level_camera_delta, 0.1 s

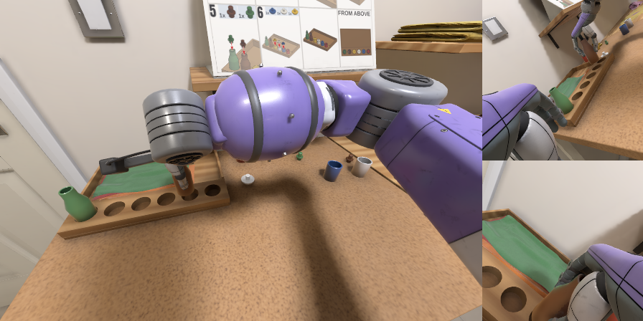R -138 262 300, -6 99 15, -39 -17 91, 34, tips 15 20 124, 24 69 125, 6 69 125, -10 43 56. L -455 273 70, 16 94 30, -44 34 -83, 51, tips 15 -14 124, 21 -80 125, 4 -80 125, -13 -81 122. Base. Head -17 36. Camera 371, 0 59 81, 100 0 0

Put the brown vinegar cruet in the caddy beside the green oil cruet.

R462501492500497500485t502522495i499490498m499491497r500499501 L500500500500500500499t500500500i500501500m500501500r500501500
